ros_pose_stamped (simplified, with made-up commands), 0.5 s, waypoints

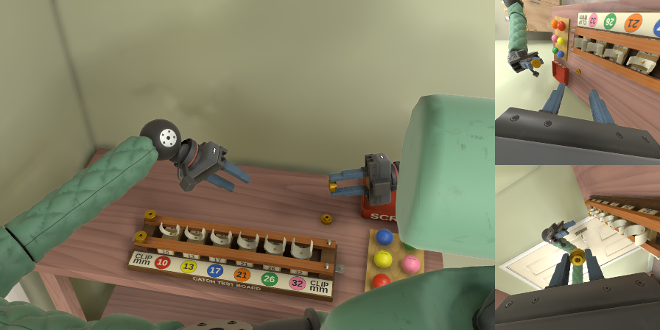R 660 -19 213, 0 99 -11, -25 -11 -96, 28. L 688 203 212, 0 -76 -65, 28 63 -73, 46. Base. Camera -148 223 1022, 74 -4 -67, -6 -100 -1
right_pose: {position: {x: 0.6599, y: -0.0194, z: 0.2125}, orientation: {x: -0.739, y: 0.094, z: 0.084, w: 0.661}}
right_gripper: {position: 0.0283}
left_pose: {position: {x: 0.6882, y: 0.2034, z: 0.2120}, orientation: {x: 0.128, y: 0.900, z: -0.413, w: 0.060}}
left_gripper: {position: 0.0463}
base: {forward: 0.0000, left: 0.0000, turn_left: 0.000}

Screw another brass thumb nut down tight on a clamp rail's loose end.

right_pose: {position: {x: 0.6654, y: -0.0084, z: 0.2186}, orientation: {x: -0.657, y: 0.087, z: 0.094, w: 0.743}}
right_gripper: {position: 0.0196}
left_pose: {position: {x: 0.6725, y: 0.1217, z: 0.2212}, orientation: {x: -0.299, y: 0.785, z: -0.507, w: -0.194}}
